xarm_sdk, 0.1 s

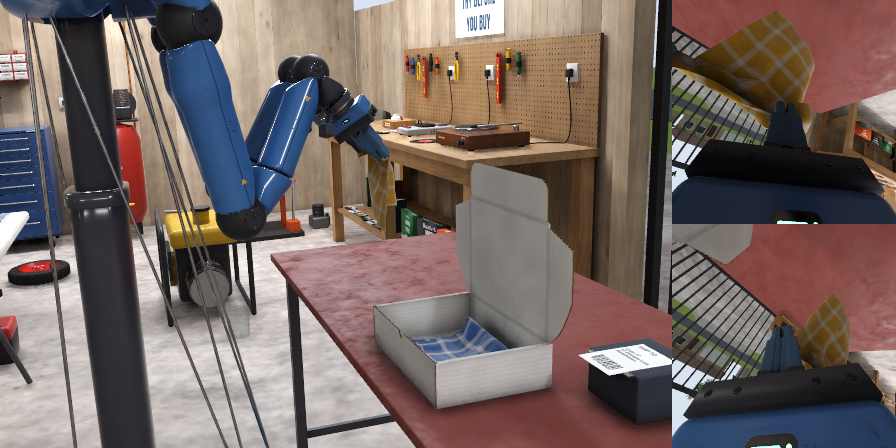R 462 -102 339, 64 0 -77, -62 59 -52, 3. L 464 48 340, 65 -1 -76, -28 93 -24, 3. Base. Camera -19 -1509 527, 25 94 -22, 96 -27 -5
right.set_servo_cartesian([462.3, -102.0, 338.8, -145.9, 22.4, -119.1])
right.set_gripper_position(28)
left.set_servo_cartesian([464.0, 47.9, 340.1, -162.2, 36.8, -152.3])
left.set_gripper_position(26)
base.move(0.0, 0.0, 0.0)

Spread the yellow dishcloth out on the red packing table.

right.set_servo_cartesian([462.4, -104.9, 338.2, -145.9, 22.2, -119.3])
right.set_gripper_position(46)
left.set_servo_cartesian([463.5, 47.4, 338.9, -162.4, 36.7, -151.9])
left.set_gripper_position(40)
base.move(0.1, 8.7, 0.0)
